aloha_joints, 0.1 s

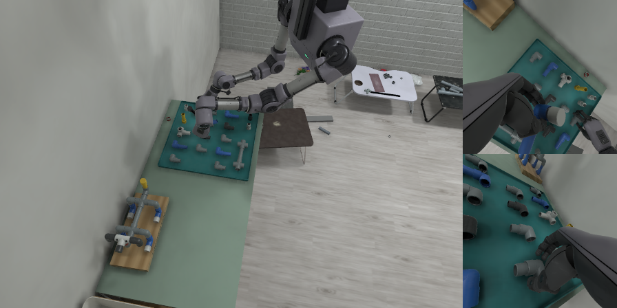R joints 0 -1 85 15 -51 -26, 468 -228 29, 0 0 -100, 94 34 0, 45, tips 15 16 125, 23 76 126, 5 75 125, -11 40 66, -27 38 59. L joints 43 -13 59 17 -101 56, 585 31 247, -47 -72 -51, -54 -23 81, 26, tips 9 -28 123, 22 -66 126, 5 -71 127, -12 -43 55, -28 -41 50. Torso joints 586. Base. Camera 843 1016 1428, -23 -53 -82, -93 36 3
[0.756, -0.230, 1.028, 0.297, -1.768, 0.985, 0.27, 0.009, -0.028, 0.123, 0.022, -0.066, 0.126, 0.005, -0.071, 0.127, -0.012, -0.043, 0.055, -0.028, -0.041, 0.050, 0.002, -0.013, 1.492, 0.254, -0.895, -0.450, 0.47, 0.015, 0.016, 0.125, 0.023, 0.076, 0.126, 0.005, 0.075, 0.125, -0.011, 0.040, 0.066, -0.027, 0.038, 0.059, 0.586, 0.000, 0.000, 0.000]

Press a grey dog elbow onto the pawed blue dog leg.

[0.757, -0.229, 1.028, 0.298, -1.768, 0.985, 0.12, 0.013, -0.046, 0.117, 0.022, -0.058, 0.123, 0.005, -0.060, 0.123, -0.012, -0.043, 0.055, -0.028, -0.041, 0.050, 0.001, -0.014, 1.482, 0.255, -0.884, -0.453, 0.38, 0.015, 0.020, 0.125, 0.022, 0.070, 0.126, 0.005, 0.070, 0.125, -0.011, 0.040, 0.065, -0.027, 0.038, 0.059, 0.586, 0.000, 0.000, 0.000]
